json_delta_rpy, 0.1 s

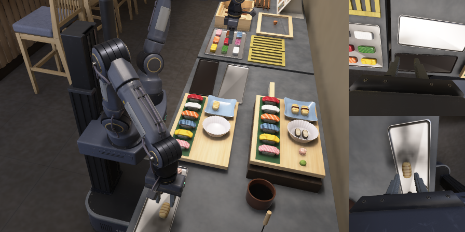R 326 -480 919, 0 0 -100, -100 6 0, 36. L 412 459 1031, 0 0 -100, -1 -100 0, 37. Base. Camera 477 -1025 1753, -17 74 -65, 97 25 2

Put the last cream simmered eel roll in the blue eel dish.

{"right": {"position": {"x": 0.2, "y": -0.6, "z": -10.5}, "rotation": {"roll": 0.4, "pitch": -0.4, "yaw": 0.2}}}
